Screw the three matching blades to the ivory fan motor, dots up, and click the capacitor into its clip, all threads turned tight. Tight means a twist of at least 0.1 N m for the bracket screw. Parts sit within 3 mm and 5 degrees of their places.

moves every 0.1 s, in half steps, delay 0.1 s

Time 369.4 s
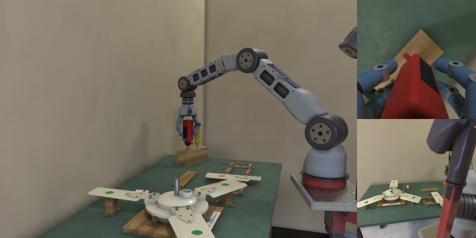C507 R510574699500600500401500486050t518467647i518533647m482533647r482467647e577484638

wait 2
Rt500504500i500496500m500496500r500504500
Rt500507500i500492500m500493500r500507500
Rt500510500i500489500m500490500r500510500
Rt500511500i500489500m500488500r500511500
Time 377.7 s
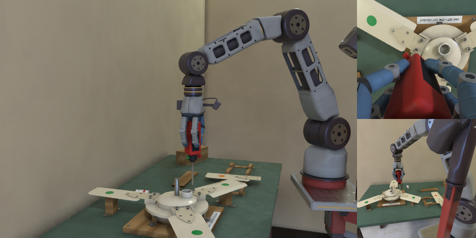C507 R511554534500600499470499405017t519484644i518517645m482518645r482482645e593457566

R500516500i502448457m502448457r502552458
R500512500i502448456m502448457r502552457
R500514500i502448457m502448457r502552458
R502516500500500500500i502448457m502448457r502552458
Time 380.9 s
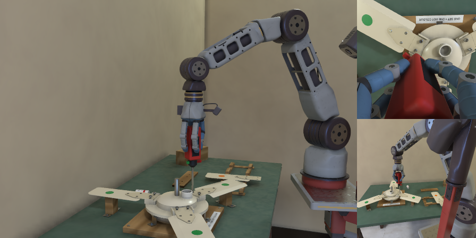C507 R510557534499600499470498405017t519484644i518518645m482518645r482482645e592458566

hold
hold
R500514500
hold
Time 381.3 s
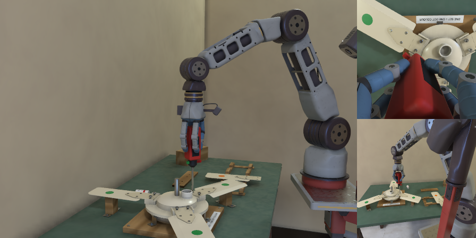C507 R510557534499600499471498404017t519484644i518518645m482518645r482482645e592458566

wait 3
R502510500
R502506502
R502494502
R502482500
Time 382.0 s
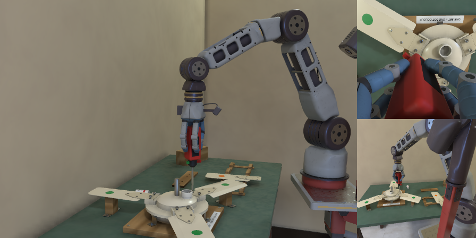C507 R510557534499600499471499404017t519484644i518518645m482518645r482482645e592458566

R504470496500504500500
R509460491
R516456482
R523462475
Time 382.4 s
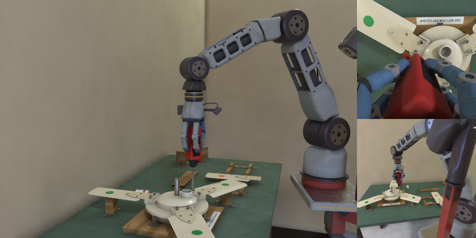C507 R511556533500600499470499405017t519484644i518518645m482518645r482482645e593457566

R520496478
R514500484
R507500491
hold
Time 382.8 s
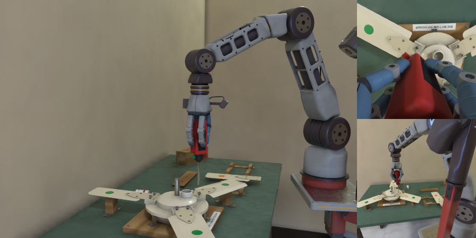C507 R515552529500600499469499405017t519484644i518518645m482518645r482482645e597456565

hold
hold
R500504500
R502512500
R502516500498500502500
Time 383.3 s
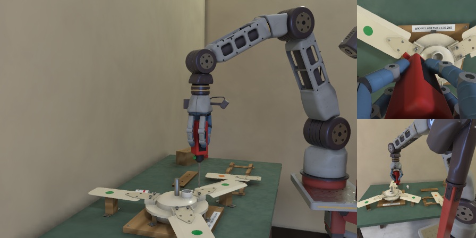C507 R516552528500600499469499405017t519484644i518518645m482518645r482482645e597456565

R502516500
R502516500
R500516500
R500512500
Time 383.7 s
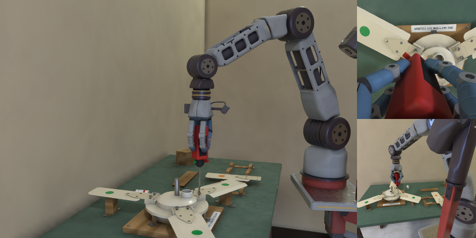C507 R516556528499600498469498405017t519484644i518518645m482518645r482482645e597456565

R500514500
R500516500
hold
hold
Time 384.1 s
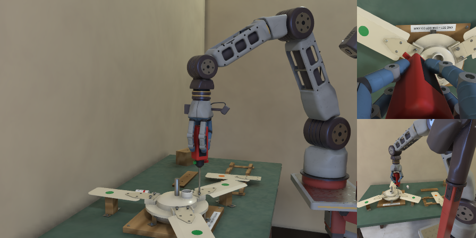C507 R516556528498600498469497405017t519485644i518518645m482518645r482482645e596456565

hold
hold
hold
R502516502
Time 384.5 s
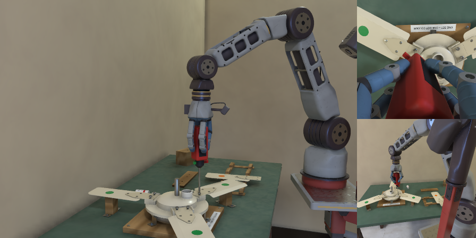C507 R516556528498600498469497405017t519485644i518518645m482518645r482482645e596456565

hold
hold
hold
hold
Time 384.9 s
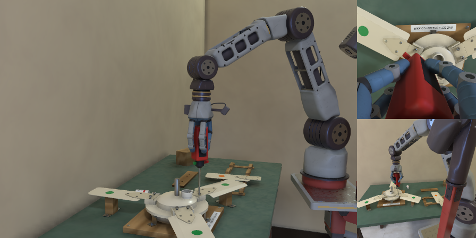C507 R516556528498600498469497405017t519485644i518518645m482518645r482482645e596456565

R500514500
hold
hold
R502514502
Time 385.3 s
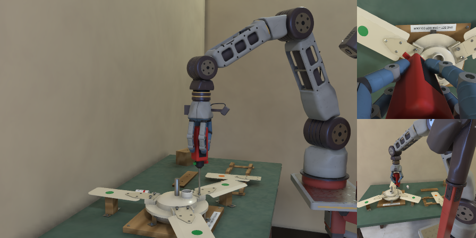C507 R516557528498600498469497405017t519485644i518518645m482518645r482482645e596456565

hold
hold
R500514500
hold
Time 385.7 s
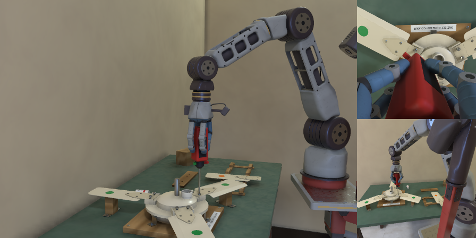C507 R516557528498600498469497405017t519485644i518518645m482518645r482482645e596456565

hold
R502514502
hold
hold
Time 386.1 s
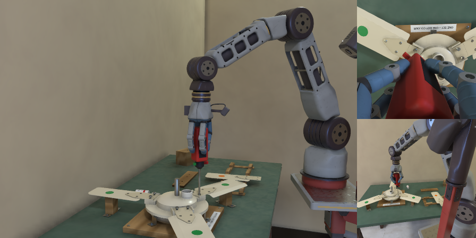C507 R516557528498600498469497405017t519485644i518518645m482518645r482482645e596456565

R500514500
hold
hold
hold
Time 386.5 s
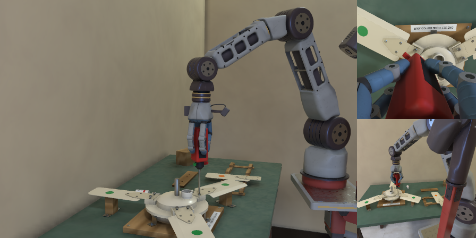C507 R516557528498600498469497405017t519485644i518518645m482518645r482482645e596456564

hold
R502514502
hold
hold
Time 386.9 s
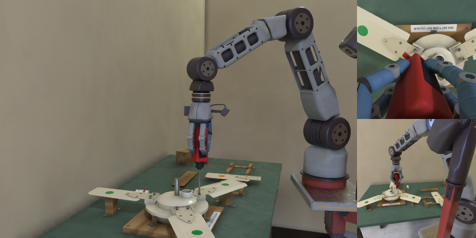C507 R516557528498600498470497405017t519485644i518518645m482518645r482482645e596456565

hold
hold
R500510500
R500504500
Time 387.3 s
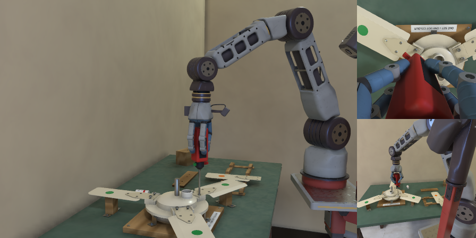C507 R516557528498600498471497404017t519485644i518518645m482518645r482482645e596456565

R500490500
R500474500
R500454498500502500500
R497430490
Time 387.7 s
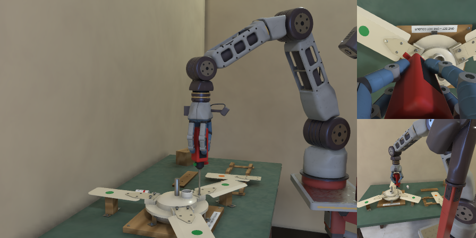C507 R516557528500600498470498405017t519484644i518518646m482518646r482482645e596456565

R493424475500496500500
R485436455500490500500
R478446436500484500500
R473466421500480500500
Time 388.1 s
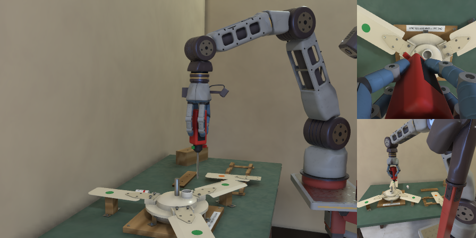C507 R513541521499600498475498403017t519484644i518518645m482518645r482482645e598456564

R472500413500478500500
R472526417500478500500
R478550432500482500500
R484556453500488500500
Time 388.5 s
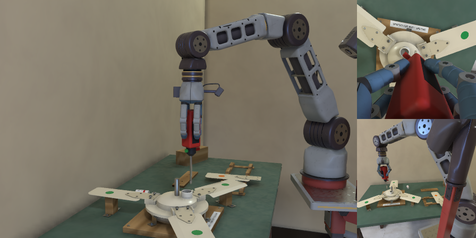C507 R507542503499600498491498400017t519484644i518518645m482518645r482482645e589462554

R493546475498494500500
R497530490
R500512498
hold
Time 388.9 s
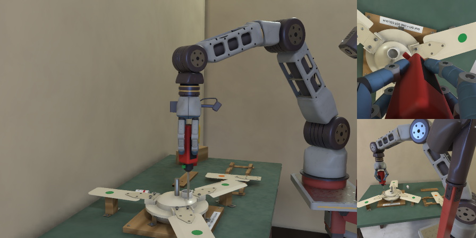C507 R506551498500600498495497400017t519484644i518518645m482518645r482482645e585467549

R500498502
hold
hold
hold
R500504500
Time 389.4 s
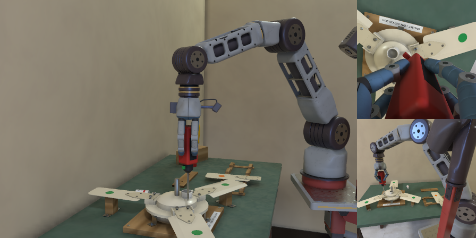C507 R506552499499600497495497400017t519484644i518518645m482518645r482482645e584467549

R500512498
R500516498500500502500
R502516498
R502514500
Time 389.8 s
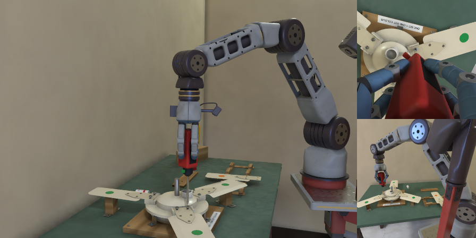C507 R506555498499600498495497400017t519484644i518518645m482518645r482482645e584467549

R500514500
R500512500
R500516500
hold
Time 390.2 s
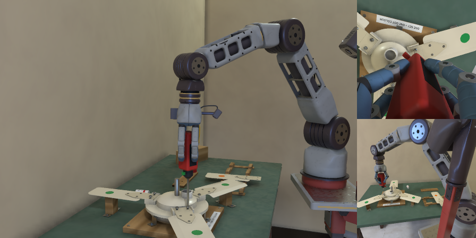C507 R506556498498600497495497400017t519485644i518518645m482518645r482482645e584467549

R500516500
hold
hold
hold
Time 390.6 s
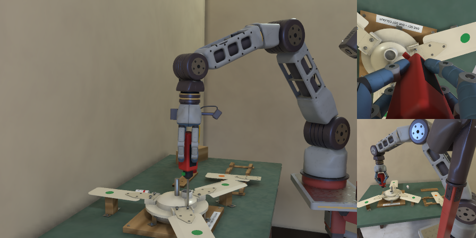C507 R506556498498600497495497400017t519485644i518518645m482518645r482483645e584468548

R500516502
hold
hold
hold
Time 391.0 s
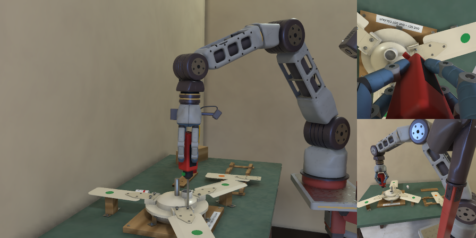C507 R506556498498600497495497400017t519485644i518518645m482518645r482483645e584468548

hold
R500516500
hold
hold
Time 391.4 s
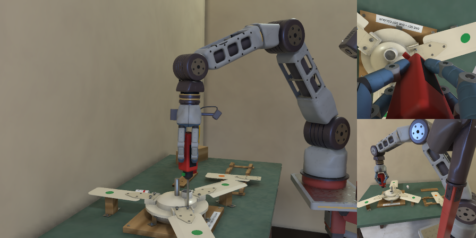C507 R506557498498600497495497400017t519485644i518518645m482518645r482483645e584468548

hold
hold
hold
hold
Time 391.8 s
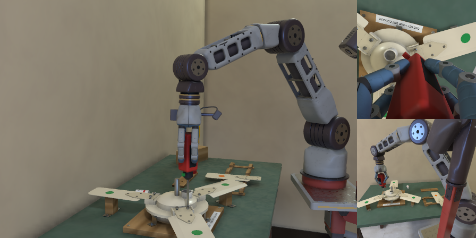C507 R506557498499600497495497400017t519485644i518518645m482518645r482483645e584468548

R500514500
hold
R500514502
hold
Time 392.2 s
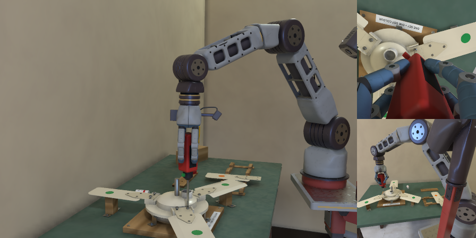C507 R506557498499600497495497400017t519485644i518518645m482518645r482483645e584468548

hold
R500514500
hold
hold
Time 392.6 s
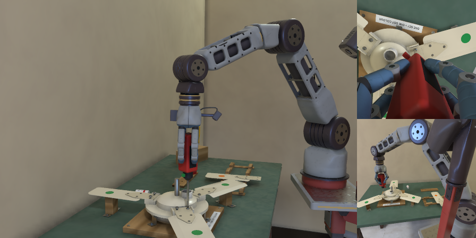C507 R506557498499600497495497400017t519485644i518518645m482518645r482483645e584468548

hold
hold
R500514500
hold
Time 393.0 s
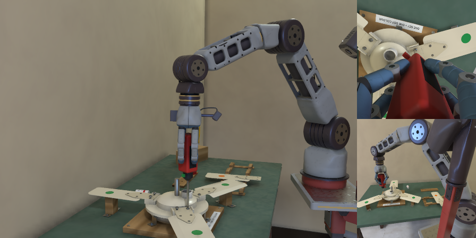C507 R506557498499600497495497400017t519485644i518518645m482518645r482483645e584468548

hold
hold
R502514502
hold
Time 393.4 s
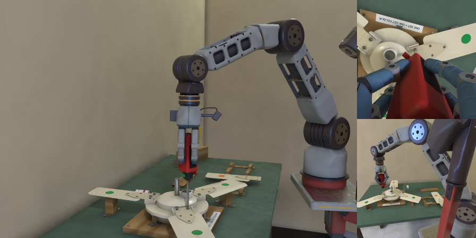C507 R506557498499600497496497400017t519485644i518518645m482518645r482483645e583468548

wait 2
R500512500
R500506500
R500494500
R500482500
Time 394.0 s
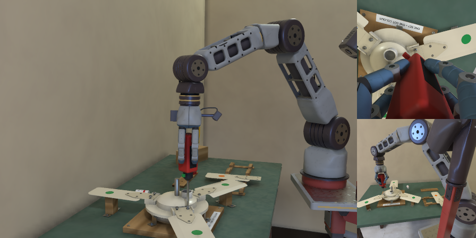C507 R506557498499600497496497400017t519485644i518518645m482518645r482483645e584468548

R494470499
R488460497
R473456497
R467478496
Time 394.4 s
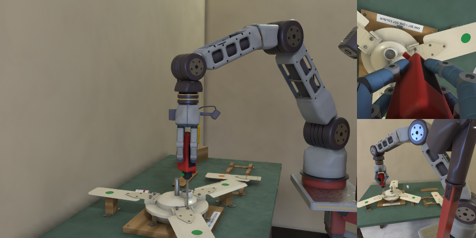C507 R505554498499600497495497400017t519485644i518518645m482518646r482483645e583468548

R469502496
R479500496
R488500499
hold
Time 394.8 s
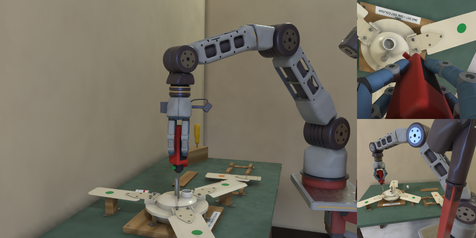C507 R499551497499600497495497400017t519485644i518518645m482518646r482483645e579471547

hold
hold
R502504498
R502512496
R502516498
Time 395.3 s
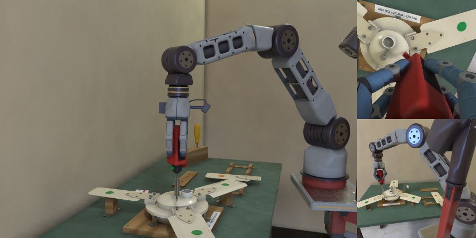C507 R498552497499600497495497400017t519485644i518518645m482518646r482483645e579472547

R502516500
R502516500
R500516498
R500512500
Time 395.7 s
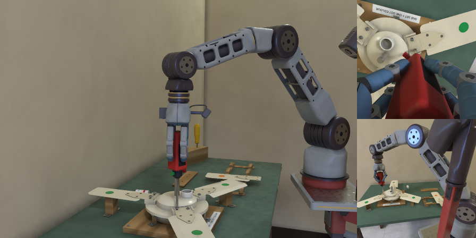C507 R498556496498600497495497400017t519485644i518518645m482518645r482483645e578472546

R500516500500500500500
hold
R500516500
hold
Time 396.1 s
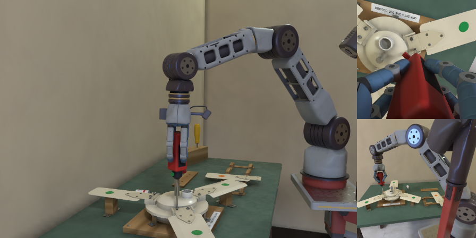C507 R498556496498600497495497400017t519485644i518518645m482518645r482483645e578472546

hold
hold
R500516500
hold
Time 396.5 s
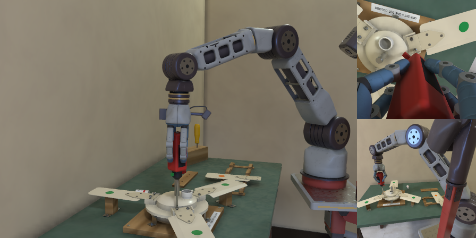C507 R498556496498600497495497400017t519485644i518518645m482518645r482483645e578473546

hold
R500516502
hold
hold
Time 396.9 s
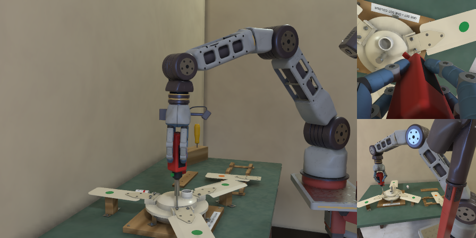C507 R498556496498600497495497400017t519485644i518518645m482518645r482483645e578473546

R500516500
hold
hold
hold
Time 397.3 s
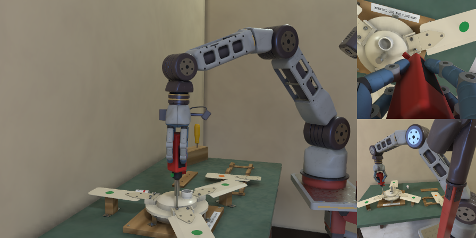C507 R498557496498600497495497400017t519485644i518518645m482518645r482483645e578473546

hold
R500516500
hold
hold
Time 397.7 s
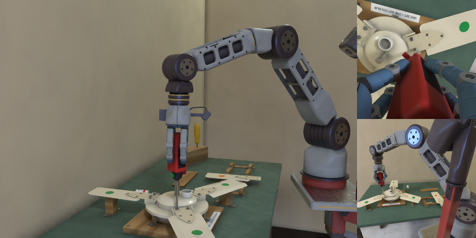C507 R498557496498600497495497400017t519485644i518518645m482518645r482483645e578473546

hold
hold
hold
R502514502
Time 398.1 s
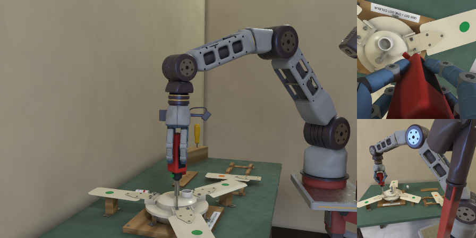C507 R498557496498600497495497400017t519485644i518518645m482518645r482483645e578473546

hold
R500514500
hold
R500514500
